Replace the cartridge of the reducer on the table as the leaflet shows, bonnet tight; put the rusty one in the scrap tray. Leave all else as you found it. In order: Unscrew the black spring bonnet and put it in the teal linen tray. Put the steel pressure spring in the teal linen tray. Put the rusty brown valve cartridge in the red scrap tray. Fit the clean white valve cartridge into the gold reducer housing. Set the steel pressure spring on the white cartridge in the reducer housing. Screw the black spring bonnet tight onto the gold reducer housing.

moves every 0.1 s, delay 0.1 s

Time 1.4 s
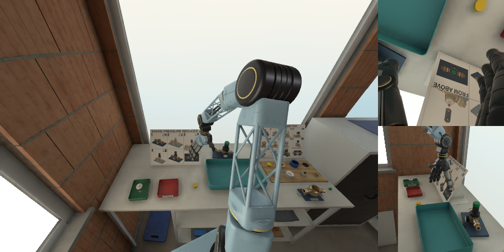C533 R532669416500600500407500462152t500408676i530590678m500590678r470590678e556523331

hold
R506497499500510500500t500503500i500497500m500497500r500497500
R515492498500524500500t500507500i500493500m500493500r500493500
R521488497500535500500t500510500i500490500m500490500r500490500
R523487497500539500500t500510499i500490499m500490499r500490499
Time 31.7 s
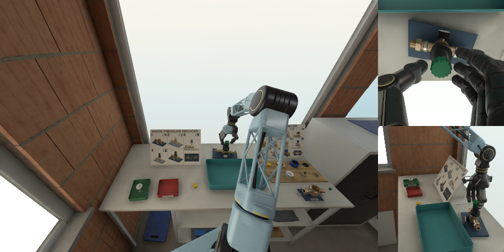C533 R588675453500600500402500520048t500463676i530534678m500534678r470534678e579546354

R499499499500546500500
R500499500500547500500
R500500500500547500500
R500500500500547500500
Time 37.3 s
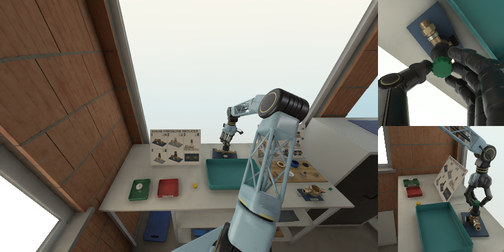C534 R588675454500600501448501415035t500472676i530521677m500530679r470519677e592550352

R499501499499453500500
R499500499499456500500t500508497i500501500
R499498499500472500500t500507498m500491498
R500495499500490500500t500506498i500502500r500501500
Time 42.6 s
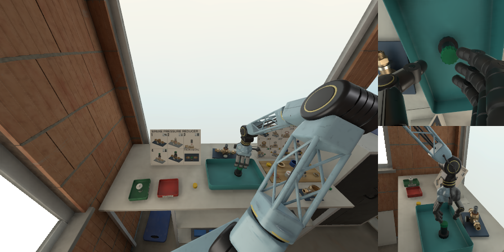C533 R599681412501600501476501403048t500464676i530534678m500535678r470533678e603536325

R488483545498500501500i500499500m500499500r500499500
R487483545t500509498i500496500m500496499r500496499
R487484546499500500500t500501500i500499500m500498500r500499500
R487484545499500500500t500505499i500498500m500497500r500497500
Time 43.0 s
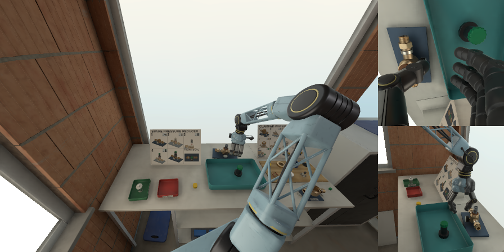C534 R593673431500600498476498403039t500469675i530531678m500532677r470530677e601543337

R486486545498500501500t500497501i500500501m500499501r500501501
R488490544
R491504533499500500500
R494515519499500500500
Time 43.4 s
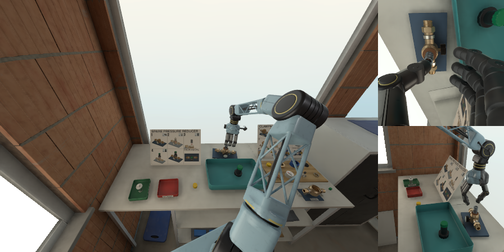C533 R588668450499600495476495403039t500468676i530530678m500530678r470530678e599552350

R498514507
hold
hold
R499499500
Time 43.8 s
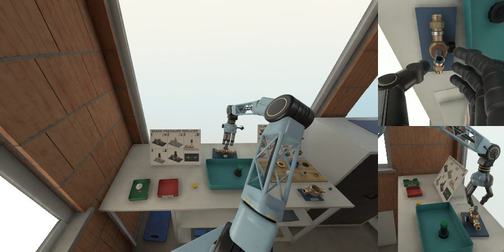C533 R587673453499600494476494403040t500467676i530530678m500530678r470530678e599555353

R500502501
R501510501
R501520501
R501525501
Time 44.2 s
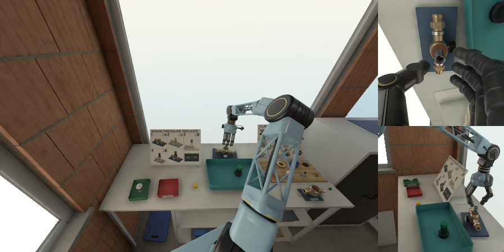C533 R588676454499600494476494403040t500467676i530530678m500530678r470530678e599557354

R500523501e506512506
R500513499
hold
hold
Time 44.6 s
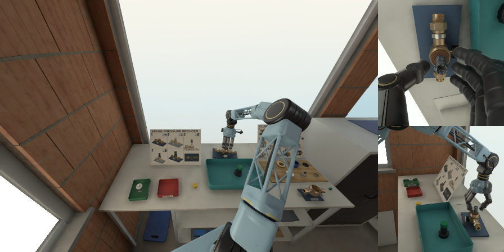C533 R588683454499600494476494403040t500467676i530530678m500530678r470530678e601560356

Rt500502500i500497500m500498500r500498500
R500500501t500505500i500494500m500494500r500494500
Rt500505500
Rt500505500i500494500m500494500r500494500
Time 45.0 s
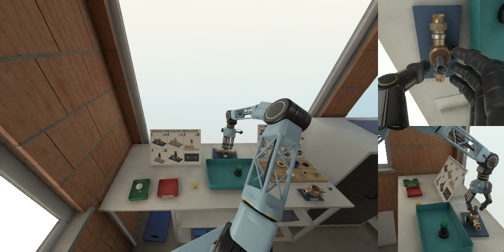C533 R588683454499600494476494403034t500470676i530527678m500527678r470527678e601560356

Rt500505500i500494500m500494500r500494500
Rt500505500i500494500m500494500r500494500
Rt500505500i500494500m500494500r500494500
Rt500505500i500494500m500499500r500494500
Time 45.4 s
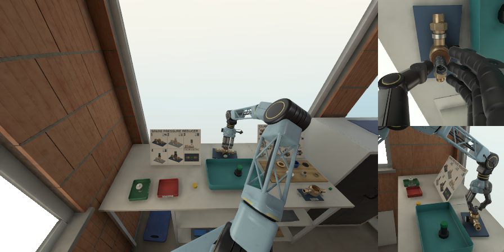C533 R588683454499600494476494403022t500475676i530520679m500521679r470520678e601560356

Rt500499500i500494500r500494500
Rt500499500i500494500r500494500
Ri500494500r500494500
Ri500494499r500494499
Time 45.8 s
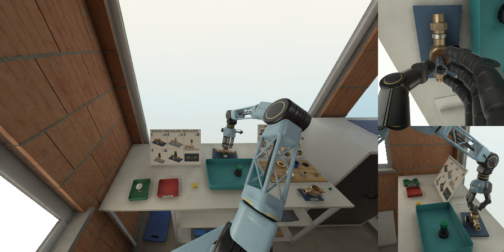C533 R588683454499600494476494403023t500475676i530513679m500521679r470513678e601560356

Rt500501499i500498499m500498499r500497499
Rt500505499i500499499m500496499
Rt500506498i500499499
Rm500496499
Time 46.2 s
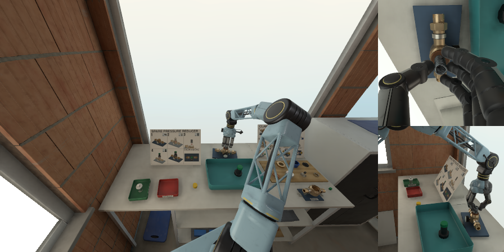C533 R588683454499600494476494403021t500477676i530509677m500521679r470509678e601560356

Rm500495499r500499500
hold
hold
R500485499m500494498
